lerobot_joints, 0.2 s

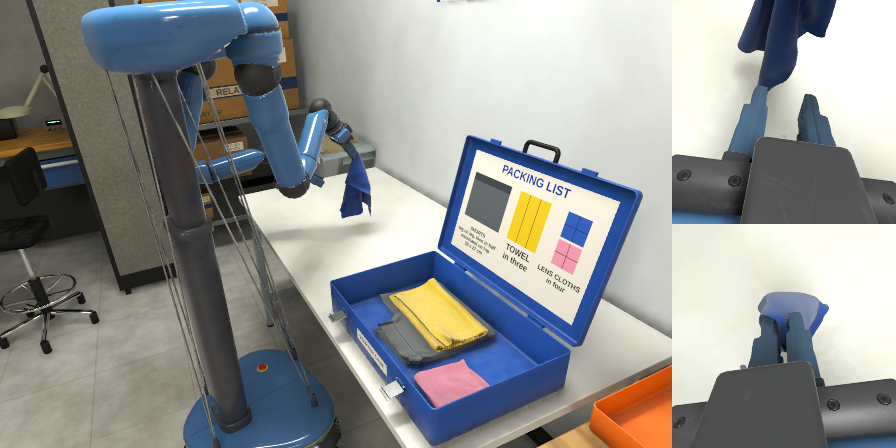R joints -36 15 113 -21 -99 35, 528 16 338, 55 -2 -83, -11 -99 -5, 11. L joints -13 -28 125 17 -45 -21, 420 91 239, 72 -38 -58, -47 -89 0, 30. Torso joints 837. Base. Camera -447 -1327 850, 49 76 -43, 82 -57 -7
{"right_j1.pos": -36.1, "right_j2.pos": 14.7, "right_j3.pos": 112.8, "right_j4.pos": -20.5, "right_j5.pos": -99.4, "right_j6.pos": 34.8, "right_grip.pos": 11, "left_j1.pos": -12.6, "left_j2.pos": -27.8, "left_j3.pos": 125.2, "left_j4.pos": 17.4, "left_j5.pos": -44.9, "left_j6.pos": -21.5, "left_grip.pos": 32, "t1.pos": 837.5, "forward.pos": 0.0, "left.pos": 0.0, "turn_left.pos": 0.0}

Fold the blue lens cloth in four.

{"right_j1.pos": -36.2, "right_j2.pos": 14.7, "right_j3.pos": 112.9, "right_j4.pos": -20.5, "right_j5.pos": -99.4, "right_j6.pos": 34.8, "right_grip.pos": 6, "left_j1.pos": -12.7, "left_j2.pos": -27.8, "left_j3.pos": 125.2, "left_j4.pos": 17.4, "left_j5.pos": -44.9, "left_j6.pos": -21.6, "left_grip.pos": 32, "t1.pos": 837.5, "forward.pos": 0.0, "left.pos": 0.1, "turn_left.pos": 0.0}
